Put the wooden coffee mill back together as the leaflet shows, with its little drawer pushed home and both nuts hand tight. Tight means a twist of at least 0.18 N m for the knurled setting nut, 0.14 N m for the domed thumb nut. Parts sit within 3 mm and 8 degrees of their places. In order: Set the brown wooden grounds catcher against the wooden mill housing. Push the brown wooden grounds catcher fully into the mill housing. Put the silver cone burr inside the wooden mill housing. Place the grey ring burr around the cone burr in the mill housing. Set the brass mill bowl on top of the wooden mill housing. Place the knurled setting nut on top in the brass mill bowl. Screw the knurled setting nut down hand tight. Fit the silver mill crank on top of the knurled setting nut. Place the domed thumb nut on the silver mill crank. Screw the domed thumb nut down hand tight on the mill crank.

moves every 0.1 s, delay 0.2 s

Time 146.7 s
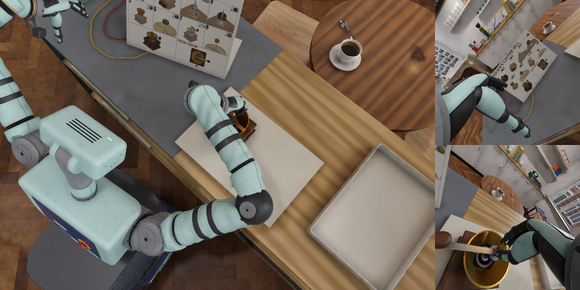C572 R512722348500600500593500537014t513525605i518551604m503552605e523687272 L402675386500600500447500415081t513510603i518411604m503410605e336681371

R500501498
R500501499
hold
R499499500
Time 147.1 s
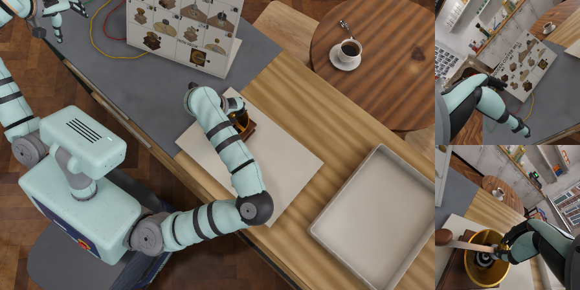C572 R512723348500600500593500537014t513525605i518551604m503552605e524688272 L402675386500600500447500415081t513510603i518411604m503410605e336681371

R499499499
R499499498
hold
R500499498
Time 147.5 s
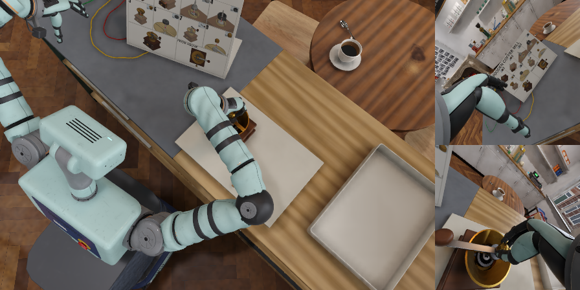C572 R511724348500600500593500537014t513525605i518551604m503552605e524688272 L402675386500600500447500415081t513510603i518411604m503410605e336681371

R501499498
R501499499
hold
R500499500t499512496i499496499m501493497
R499500500
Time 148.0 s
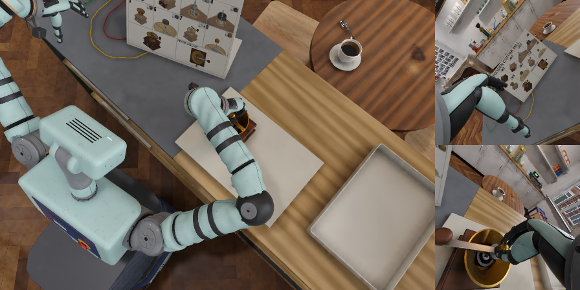C572 R512724348500600500593500537014t513525605i518551604m503552605e524688272 L402675386500600500447500415081t513510603i518411604m503410605e335681371

R499500499
R499500498
R499500498
R500500498
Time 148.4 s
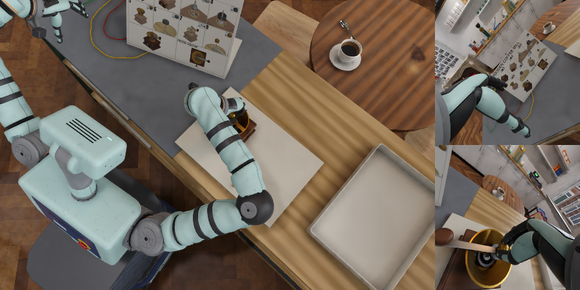C572 R512725348500600500593500537014t513525604i518551605m504552605e524688272 L402675386500600500447500415081t513510603i518411604m503410605e336681371

R500500498
hold
hold
R500500499t500509498i500496499m500495498
Rt500503499i500499499m500498499
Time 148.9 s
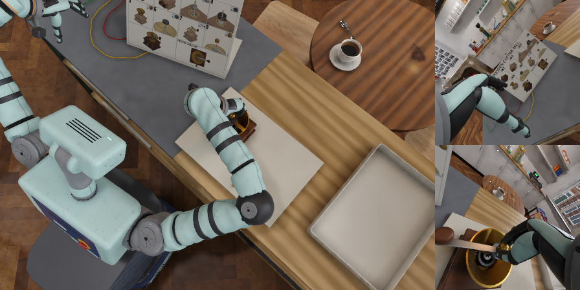C572 R511725348500600500593500537014t513525604i518551605m504552605e524689272 L402675386500600500447500415081t513510603i518411604m503410605e335681371

Rt500499500i500501500m500501500
Rt500499500i500502500m500501500
Rt500498500i500502500m500502500
Rt500498500i500503500m500503500
Rt500495500i500505500m500506500
Ri500505501
Rt500498500i500504501
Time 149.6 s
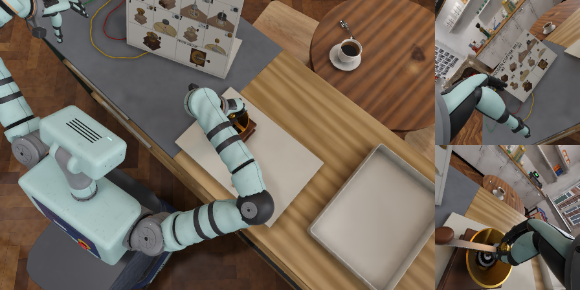C572 R512726348500600500593500537019t513522604i518554605m504554605e524689272 L402675386500600500447500415081t513510603i518411604m503410605e336681371

Rm499501500
hold
Ri500501500
R500499497
R501500492
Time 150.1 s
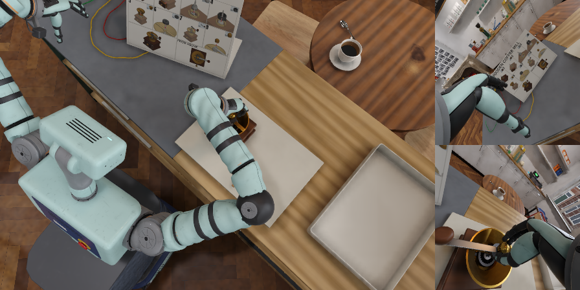C572 R512726348500600500593500537027t513519604i518559606m503559605e524689272 L402675386500600500447500415081t513510603i518411604m503410605e336681371

R504502487
R508501490499500500500
R510499499
R501499517
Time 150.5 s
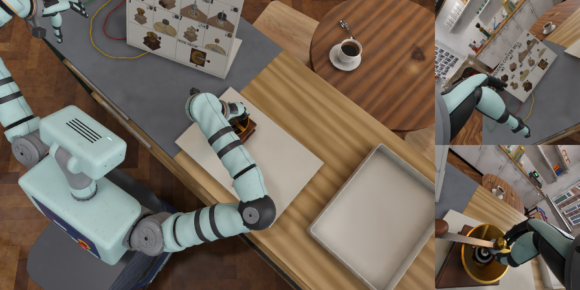C572 R513727344500600500593500537028t513519604i518559606m503559605e525690269 L402675386500600500447500415081t513510603i518411604m503410605e336681371

R490499529
R481499519
R479499499t504505500
R492498477t501501500
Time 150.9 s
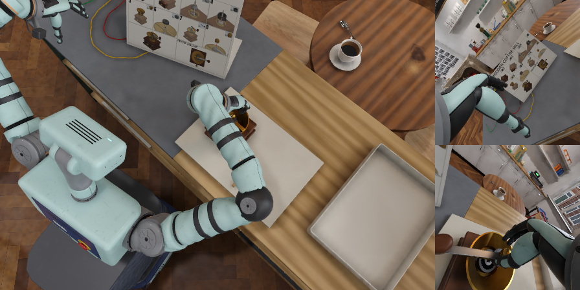C572 R512727352500600499593501537030t511517605i518560606m503559605e524689275 L402675386500600500447500415081t513510603i518411604m503410605e336681371

R508498466501500500500
R518498477
R519498498
R507499521
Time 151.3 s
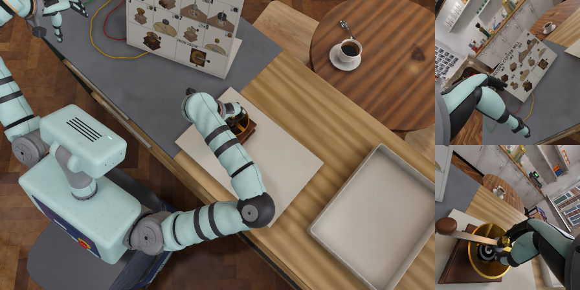C572 R511727344500600500593500537030t513519605i518562606m503560606e525689270 L402675387500600500447500415081t513510603i518411604m503410605e335681371

R492500532
R481499520
R479499499t504505500
R492498476t501502500
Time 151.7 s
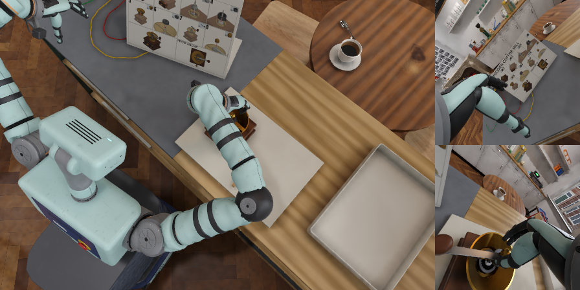C572 R512727352500600499593501537031t511516605i518560606m503559605e524689275 L402675386500600500447500415081t513510603i518411604m503410605e336681371

R508497465
R518498478
R519499498
R507499520
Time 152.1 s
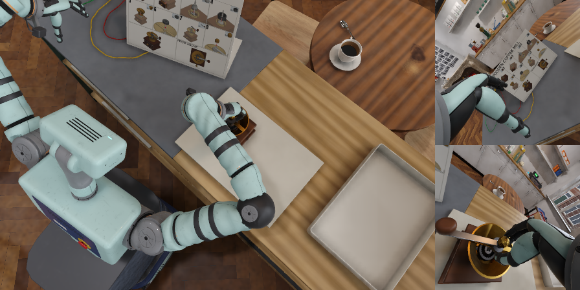C572 R511726344500600500593500537030t513519605i518562606m503560606e525688270 L402675386500600500447500415081t513510603i518411604m503410605e335681371

R492499532
R481499520
R479499499
R492498477
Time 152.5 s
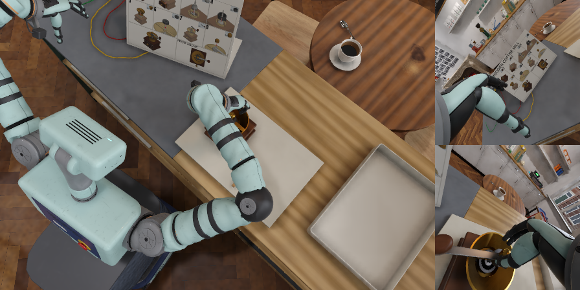C572 R512727352500600499593501537031t511517605i518560606m503559605e524689274 L402675386500600500447500415081t513510603i518411604m503410605e336681371

R508497466
R518498478
R520499498
R507499520
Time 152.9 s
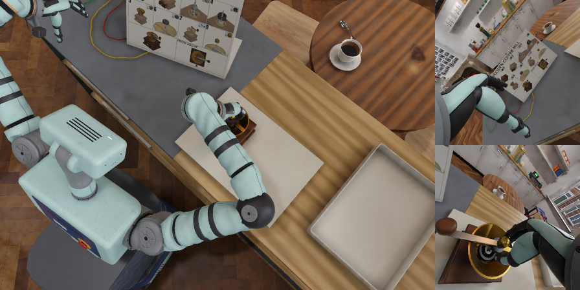C572 R511727344500600500593500537030t513519605i518562606m503560606e524688270 L402675386500600500447500415081t513510603i518411604m503410605e335681371

R491499532
R481499520
R479499499t504505500
R492498477
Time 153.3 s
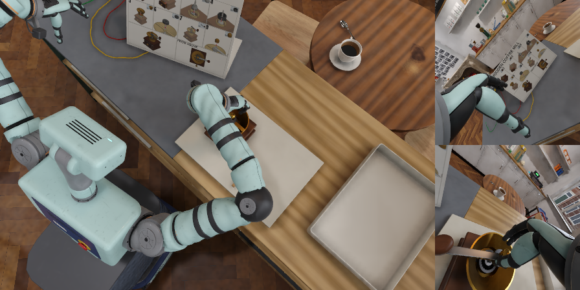C572 R512727352500600499593501537031t511517605i518560606m503559605e523689274 L402675386500600500447500415081t513510603i518411604m503410605e336681371

R508497466
R518498477t500500499
R520499498
R508499521t500499500
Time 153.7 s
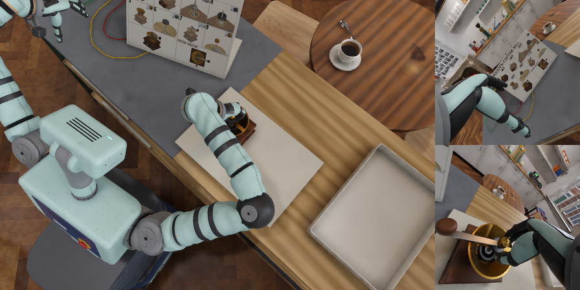C572 R511727344500600500593500537029t513520605i518562606m503561606e524688270 L402675386500600500447500415081t513510603i518411604m503410605e335681371

R491500532
R481499520
R480499499t504505500
R492498477t501502500
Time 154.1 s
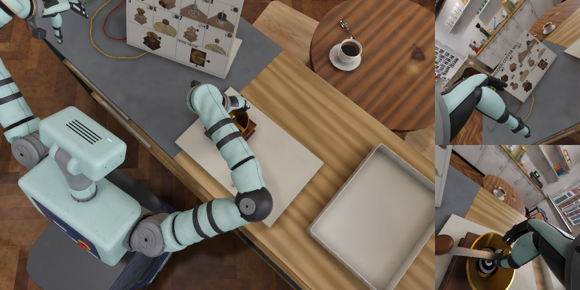C572 R512727352500600499593501537031t511516605i518560606m503559605e523688274 L402675386500600500447500415081t513510603i518411604m503410605e336681371

R507498466
R518498477
R520498498
R507499521
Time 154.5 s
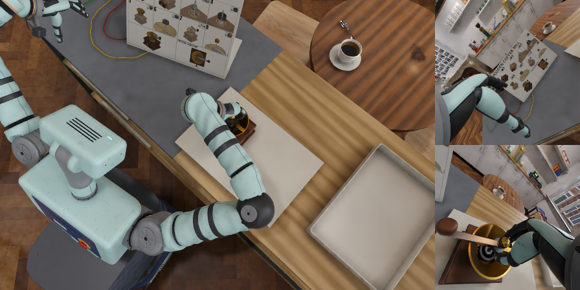C572 R511727344500600500593500537030t513519605i518562606m503560606e524688270 L402675386500600500447500415081t513510603i518411604m503410605e335681371

R491500532
R481499520
R480499500t504505500
R492498477e505503487
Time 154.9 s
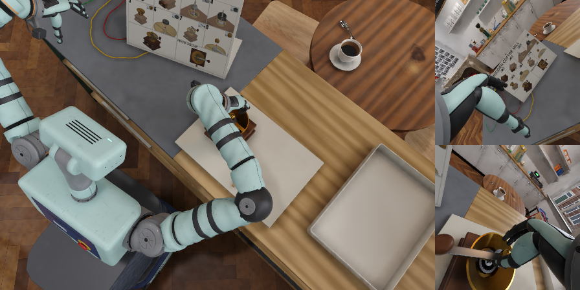C572 R512727352500600499593501537031t511516605i518560606m503559605e523688274 L402675386500600500447500415081t513510603i518411604m503410605e336681371

R507497465t500501500
R518498478
R520499498
R507499520
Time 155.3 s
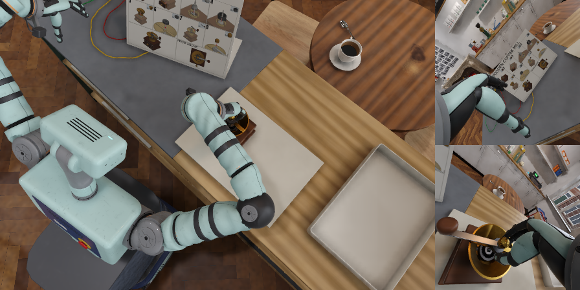C572 R511726344500600500593500537030t513519605i518562606m503560606e525689270 L402675386500600500447500415081t513510603i518411604m503410605e336682371

R491499532
R481499520
R479499500t505505499
R492498477
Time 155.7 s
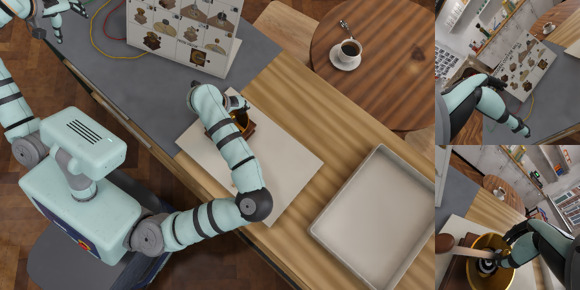C572 R512727352500600499593501537031t510516605i518560606m503559605e523689274 L402675386500600500447500415081t513510603i518411604m503410605e336682371

R508497465
R518498477
R520499499t500499500
R507499521
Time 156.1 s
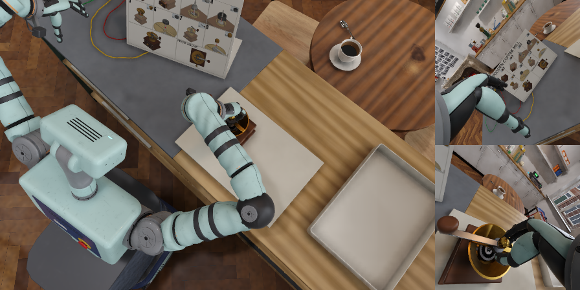C572 R511727344500600500593500537029t513520604i518562606m503560606e524688269 L402675386500600500447500415081t513510603i518411604m503410605e336681371

R491500532
R481499520
R480499499t504505500
R492498477t501502500
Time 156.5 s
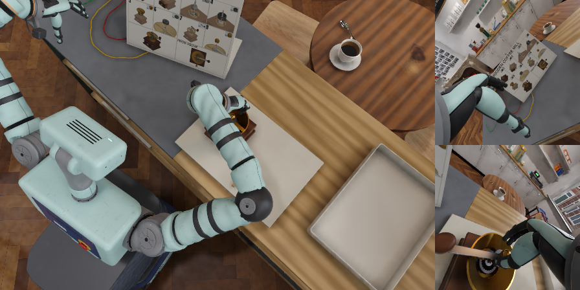C572 R513727351500600499593501537033t510515604i518560606m503559605e523689274 L402675386500600500447500415081t513510603i518411604m503410605e336682371

R508497466
R518498477
R521499495
R514499503
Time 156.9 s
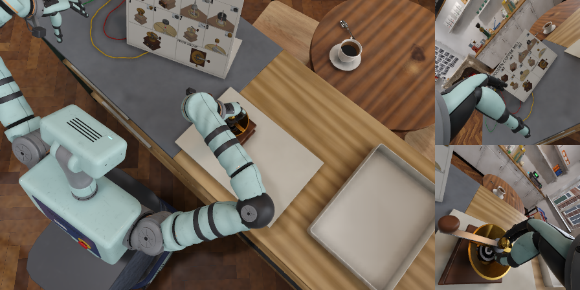C572 R511727344500600500593500537030t513519604i518562606m503560606e524688270 L402675386500600500447500415081t513510603i518411604m503410605e336681371

hold
hold
hold
R493498516
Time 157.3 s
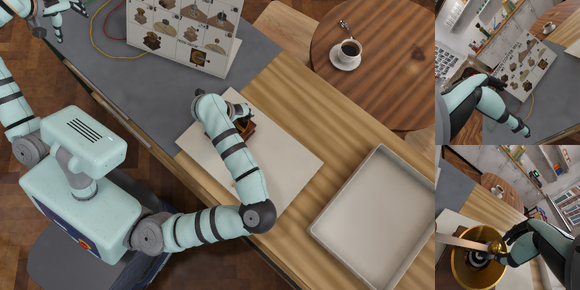C572 R516727344500600500593500537028t513519604i518560606m503559605e526689267 L402675387500600500447500415081t513510603i518411604m503410605e336682371

R486498531
R480498521
R479499501t505505500
R491498478t501502500
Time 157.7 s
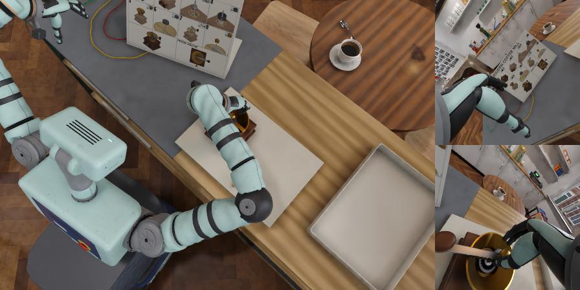C572 R512726351500600499593500537031t511516604i518560606m503559605e523688274 L402675386500600500447500415081t513510603i518411604m503410605e336681371

R507497465
R518498476
R520499497
R508499521
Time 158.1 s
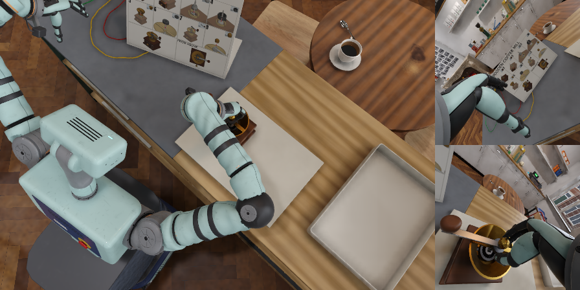C572 R511726344500600500593500537030t513519604i518563606m503561606e524688270 L402675387500600500447500415081t513510603i518411604m503410605e336681371

R492499533
R481499520
R479500499t504505500
R492498477t501501500
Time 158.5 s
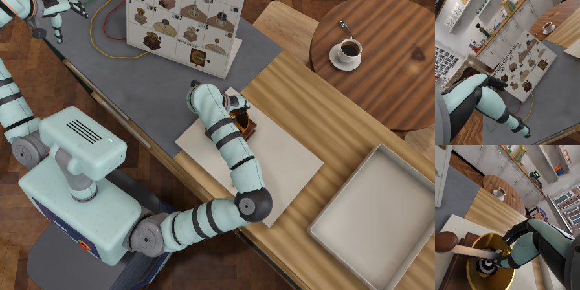C572 R512726352500600499593501537030t511517605i518560606m503559605e523688274 L402675386500600500447500415081t513510603i518411604m503410605e336682371

R508497465
R518498477
R519499498
R507499521
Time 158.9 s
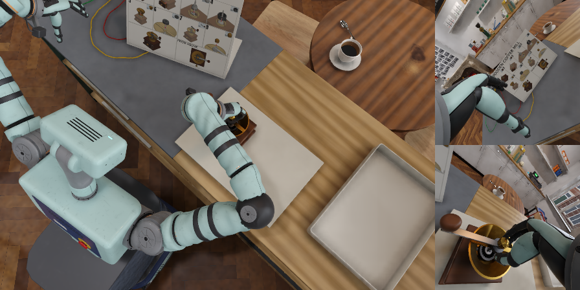C572 R510726345500600500593500537031t513519604i519562606m503562606e524688269 L402675387500600500447500415081t513510603i518411604m503410605e336681371

R492499532e494502534
R481499520
R479499499t504504500
R492498477t501502500
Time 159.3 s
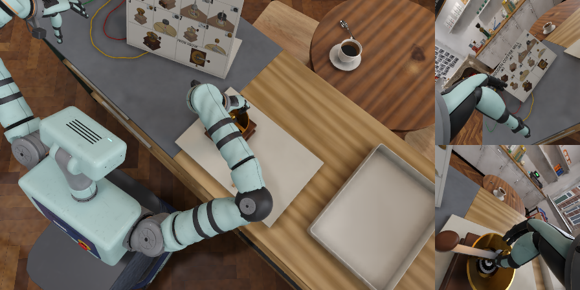C572 R512726352500600499593501537031t511517605i518560606m503559605e523689274 L402675386500600500447500415081t513510603i518411604m503410605e336681371

R508497465t500501500
R518499477
R520499498
R508499520
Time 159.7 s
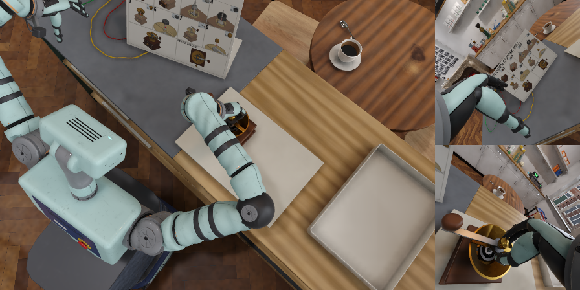C572 R511726344500600500593500537030t513519605i518563606m503561606e525688270 L402675386500600500447500415081t513510603i518411604m503410605e335681371

R491499532
R481499520t505503500
R479499499
R492498477
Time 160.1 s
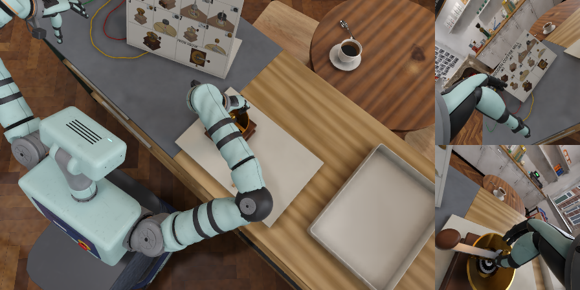C572 R513726351500600500593501537032t510515605i518560606m503559605e523689275 L402675386500600500447500415081t513510603i518411604m503410605e336681371

R508497466
R518498477
R520499498
R507499520
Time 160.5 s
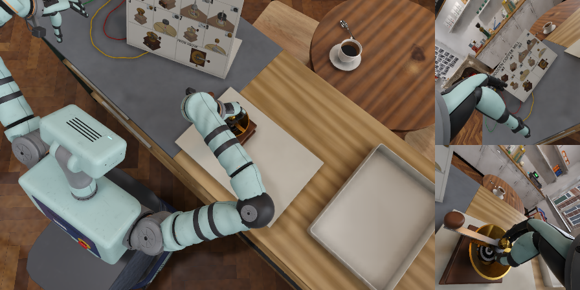C572 R511726344500600500593500537030t513519605i518562606m503561606e524688270 L402675386500600500447500415081t513510603i518411604m503410605e335681371

R491500532
R481499520
R479499499
R492497477
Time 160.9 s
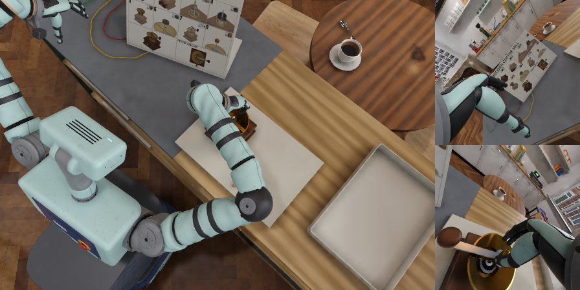C572 R512727352500600499593501537030t512517605i518560606m503559605e523688275 L402675386500600500447500415081t513510603i518411604m503410605e336681371

R507497466
R512499477
R510499495
R504499508i499497499
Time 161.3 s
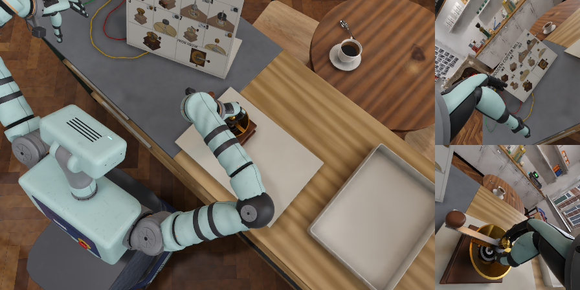C572 R510726344500600500593500537031t513519605i519563606m503561606e524688270 L402675386500600500447500415081t513510603i518411604m503410605e335681371

R498499512
R497499508
Ri500501500
R500499498
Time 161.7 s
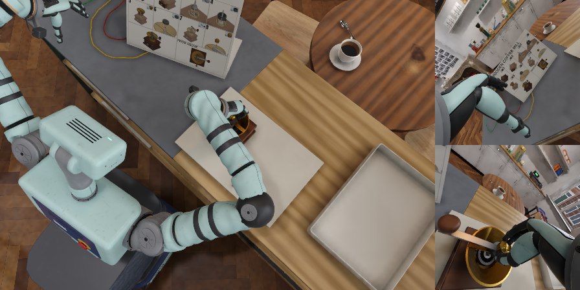C572 R512726347500600500593500537028t513519605i517559605m503559605e524688271 L402675387500600500447500415081t513510603i518411604m503410605e336681371

hold
hold
hold
hold
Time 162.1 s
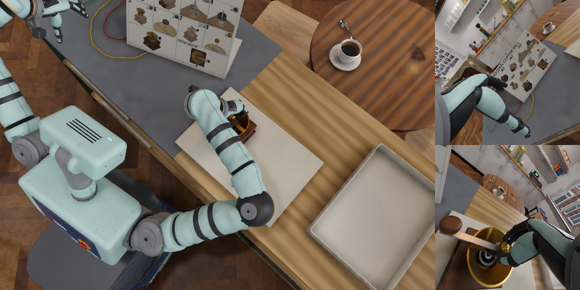C572 R512727347500600500593500537028t513519605i517560605m503559605e524688271 L402675386500600500447500415081t513510603i518411604m503410605e336681371

hold
R498482505
R496469513
R492477525
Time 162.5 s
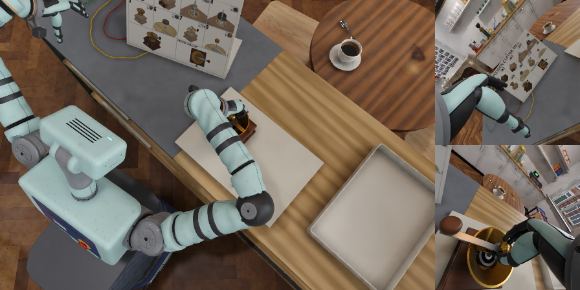C572 R512726347500600500593500537028t513519605i517560605m503559605e524688271 L402675386500600500447500415081t513510603i518411604m503410605e336681371

R490490535
R490497540
R490501539
R491512530
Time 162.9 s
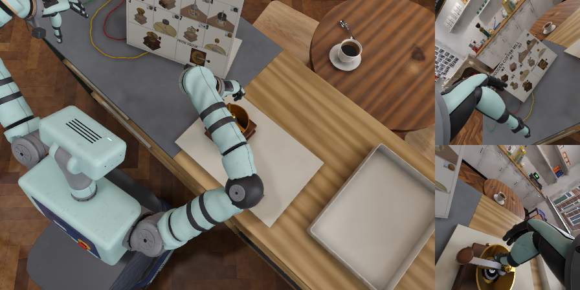C572 R508718360500600499593501537028t513519605i517560605m503559605e518684281 L402675386500600500447500415081t513510603i518411604m503410605e336681371

R493521519
R494515506
R493504494e504507502
R493499490e504504499
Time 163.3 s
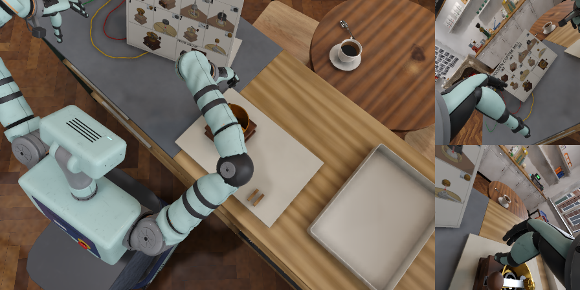C572 R504724372500600499593500537028t513519605i517560605m503559605e512686294 L402675387500600500447500415081t513510603i518411604m503410605e336681371

R493499491
R494499492
R496499493t499499500
R497499495
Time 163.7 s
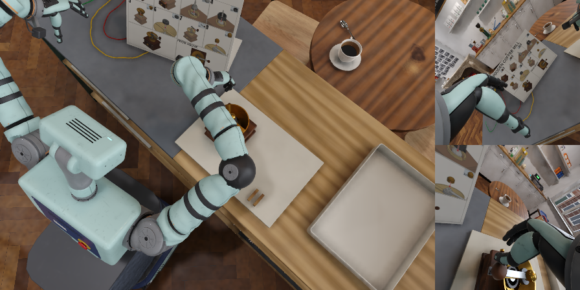C572 R501724369500600500593500537028t514520605i517560605m503559605e513687293 L402675386500600500447500415081t513510603i518411604m503410605e335681371

R498499496t497498500
Rt497497500
R500496497
R504486494t497498500
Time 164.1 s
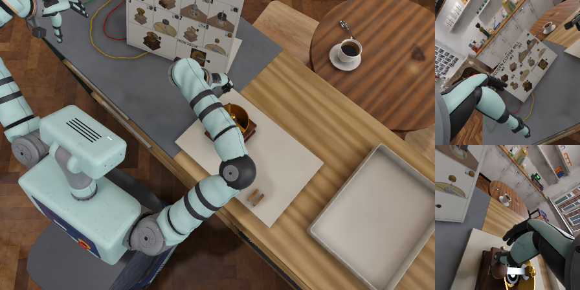C572 R500725368500600500593500537027t514520604i517560605m503559605e514686292 L402675386500600500447500415081t513510603i518411604m503410605e335681371

R509477489t497498500
R512482478
R515493468t501500500
R517498463
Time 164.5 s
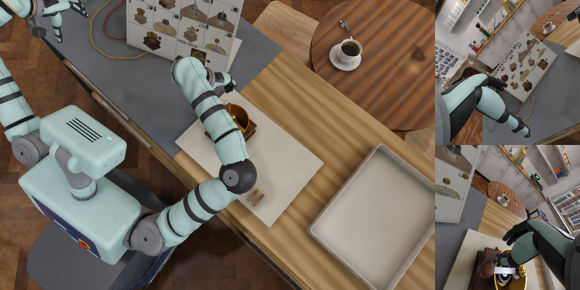C572 R502719365500600500593500537029t512519604i517560605m503559605e514684289 L402675387500600500447500415081t513510603i518411604m503410605e335681371

R517501464
R512512473
R507523483t500501500
R504519491
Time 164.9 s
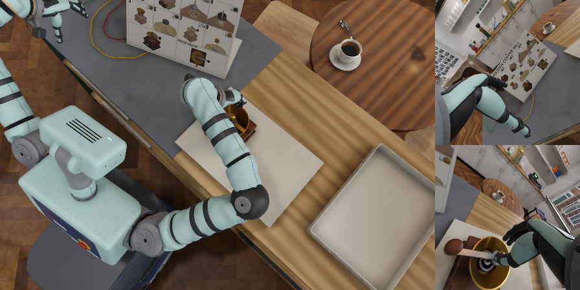C572 R509718351500600500593500537029t512518604i517560605m503559605e521684275 L402675386500600500447500415081t513510603i518411604m503410605e335681371

R501510497
hold
hold
hold
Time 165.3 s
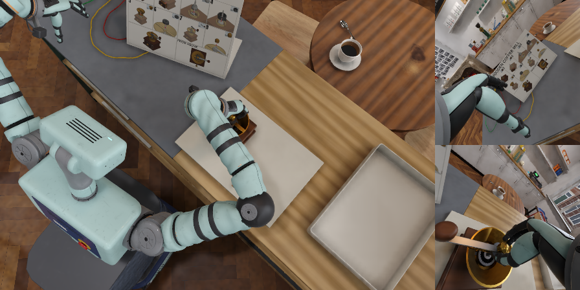C572 R512727347500600500593500537028t513519604i517560605m503559605e524688271 L402675386500600500447500415081t513510603i518411604m503410605e336681371

Rt500505500i500496500m500495500
R500499499
Ri500496500m500495500
Rt500504500i500496500m500495500
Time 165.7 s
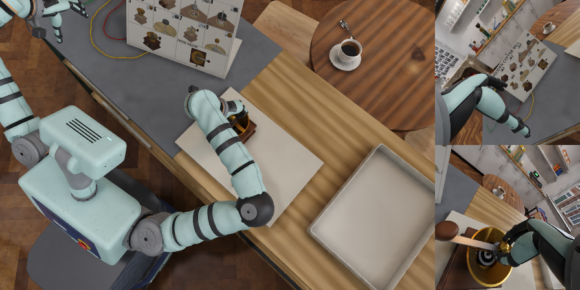C572 R512727347500600500593500537024t513521604i517558605m503557605e524688271 L402675386500600500447500415081t513510603i518411604m503410605e335681371

Rt500504500i500496500m500495500
Rt500499500i500496500m500494500
Rt500501499i500499500m500499499
Rt501511497i500494498m501496498
Rt502522492i500489495m501494496
